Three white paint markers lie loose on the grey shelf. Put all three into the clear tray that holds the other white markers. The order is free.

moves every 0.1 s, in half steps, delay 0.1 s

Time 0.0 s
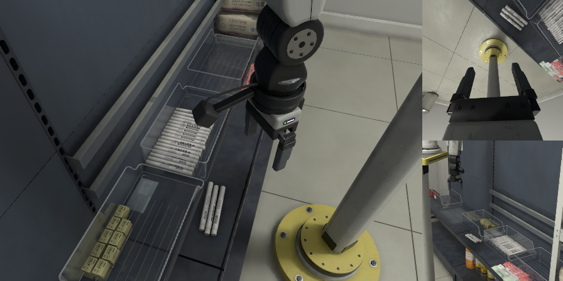C549 R521595329500600500454500589068

hold
R497512502500510500500
R493530504498524501500
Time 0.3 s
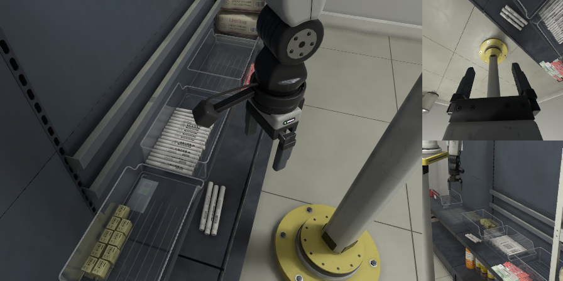C549 R521595329500600500455500589068

R492540505499534503500
R492542505499536503500
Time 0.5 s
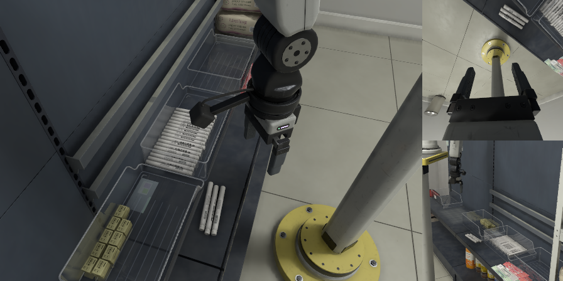C549 R520599330500600499464500593068

R490542506499538503500
R491540508498538501500
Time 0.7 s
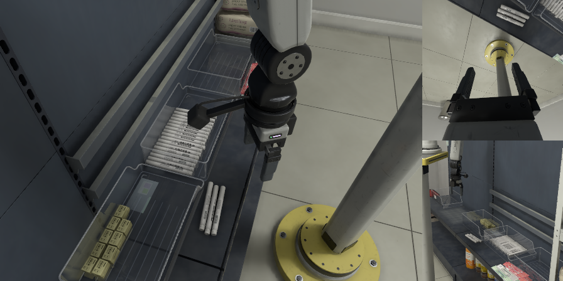C549 R519603330498600499478500597068

R491540508498538501500
R490542506498538501500
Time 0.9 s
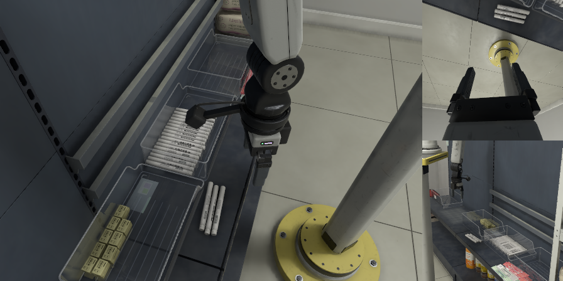C549 R519607331498600499488500599068

R492542505499538503500
R492540505499536503500
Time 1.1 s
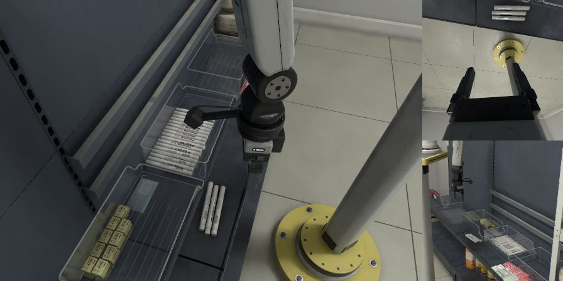C549 R517612332497600499506501600068

R490540506498536501500
R490542506498538501500
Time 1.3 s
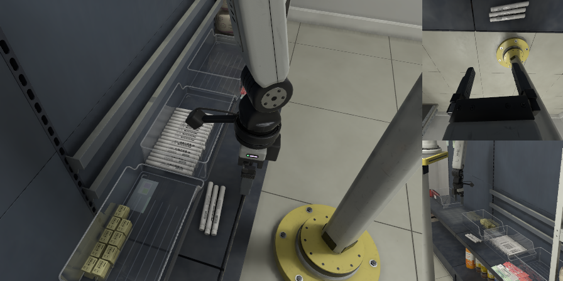C549 R517616333497600499516501599068

R493542507498538501500
R493540507498538501500
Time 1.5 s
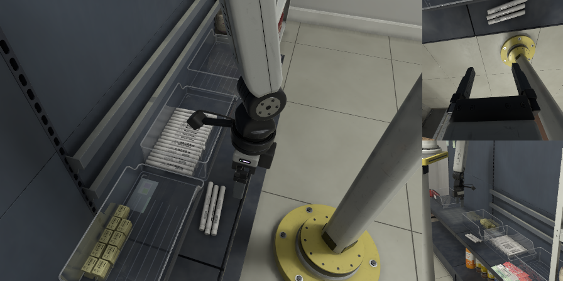C549 R516620333496600499530502595068

R490540506498536504500
R490542506498536504478
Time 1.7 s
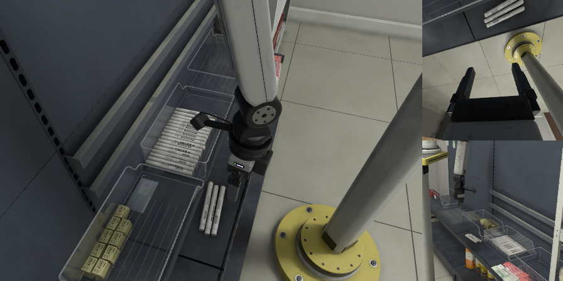C549 R514626334495600499547503588068

R490542506498538501500
R492540505498538501500
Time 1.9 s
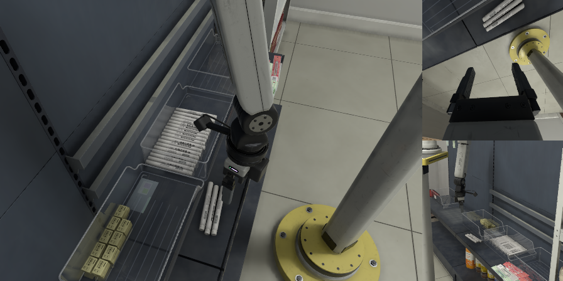C549 R513630335494600499558504581057

R492540505497538502500
R490542506497536502500
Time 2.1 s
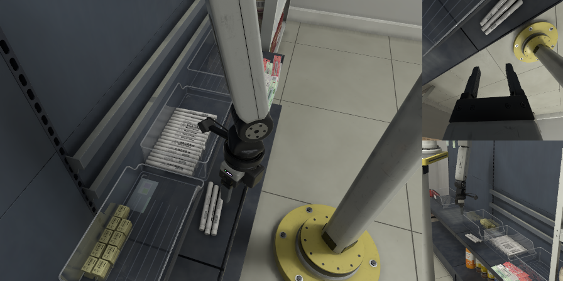C549 R512635335493600499569505572046

R491542508497536502500
R491540508497538502500
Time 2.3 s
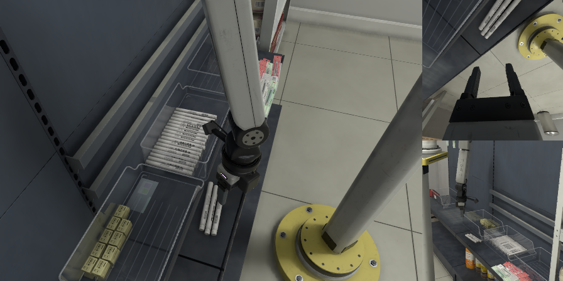C549 R511639336493600499578507562046

R490540506497538502500
R492540505497538502500
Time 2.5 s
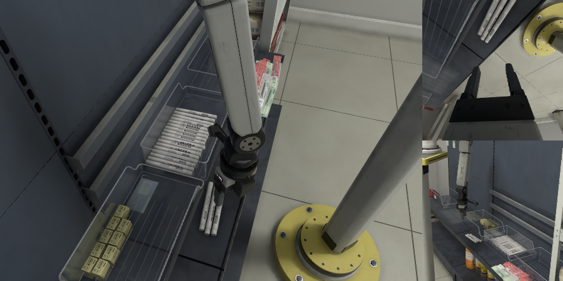C549 R510644337492600498586508550046

R492542505497536502500
R492542505497536502500
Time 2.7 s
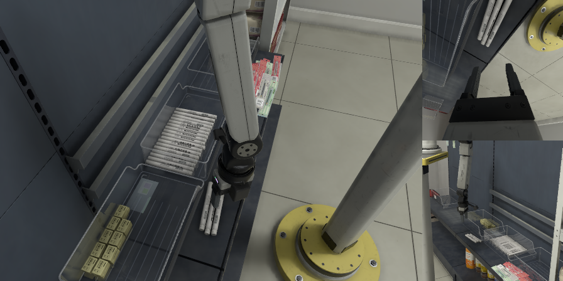C549 R509648338491600498593509537046

R491540508496538500500
R491540508496538500500
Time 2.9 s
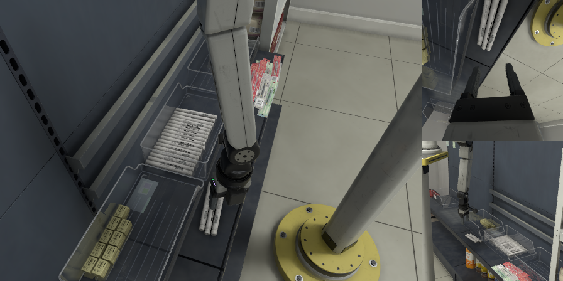C549 R508653338490599498597510524046

R490542506497536502500
R492542505497536502500
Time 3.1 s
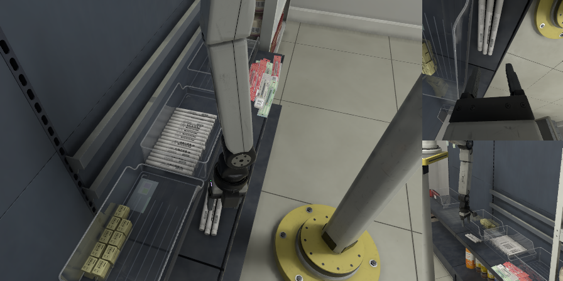C549 R507657339490599498599511510046

R492540505497536502500
R492540505497534502500
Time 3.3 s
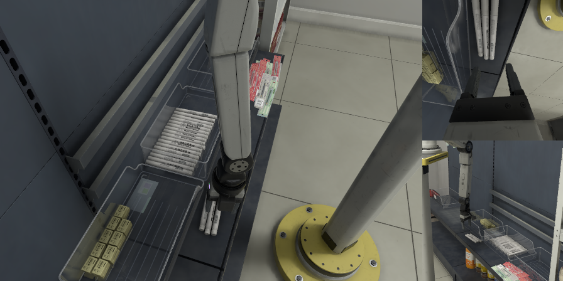C549 R506662340489599498599511496046

R493530504498526501500
hold
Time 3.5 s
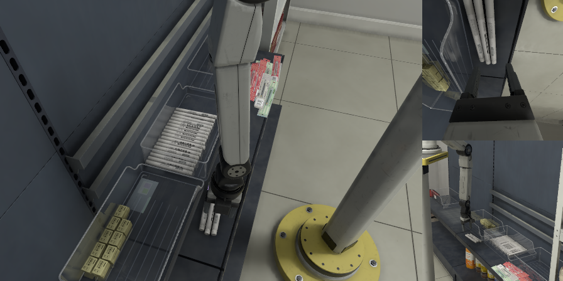C549 R506666340488599499598512484046

hold
R498502501498500501460
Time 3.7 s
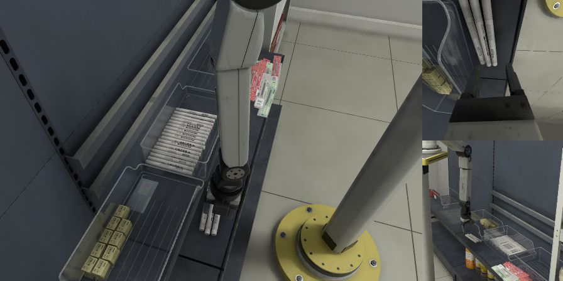C549 R505667340488599499597512481046

R494516501498500501460
R489528502500500500460
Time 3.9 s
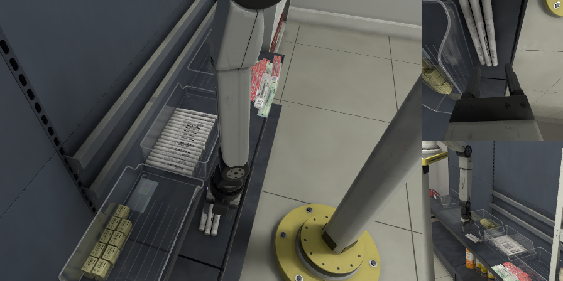C549 R505667340488599499597512481033

R488534500500500500478
R488534500500500500500
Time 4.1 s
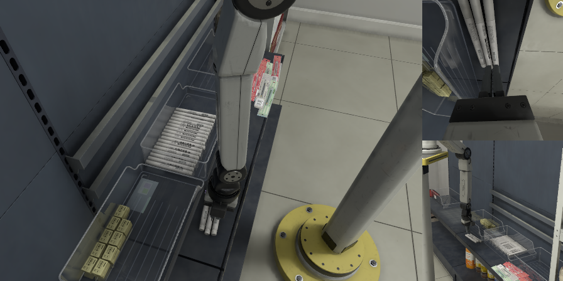C549 R504671341488599499597512481000

R493532500
R498526501
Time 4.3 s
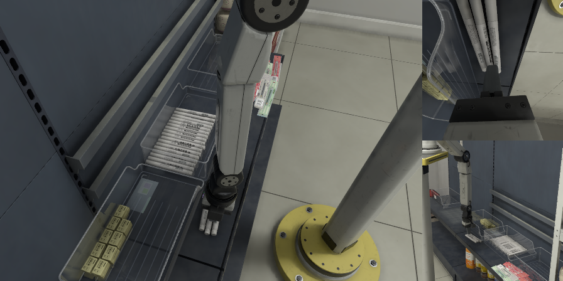C549 R503675341488599499597512481000

R504516500
R512506497
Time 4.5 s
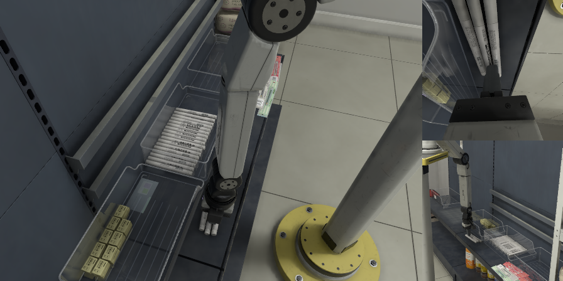C549 R503677341488599499597512481000

R525504494
R533506493
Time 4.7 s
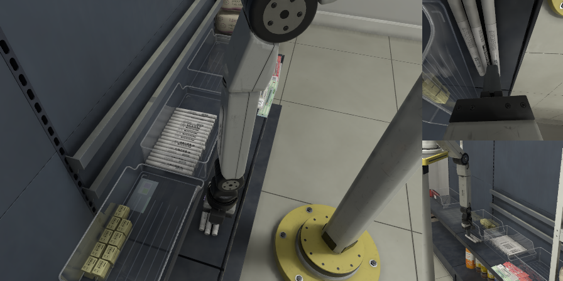C549 R504677340488599499597512481000

R535506492
R533504493
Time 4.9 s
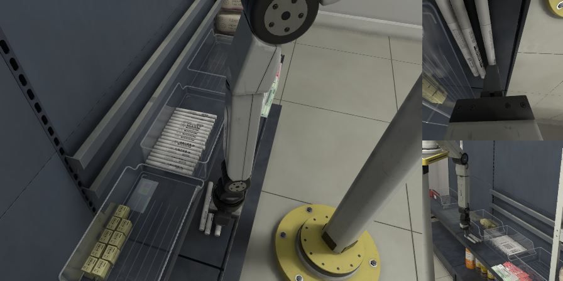C549 R507677340488599499597512481000

R518492496
R503480498499500498524
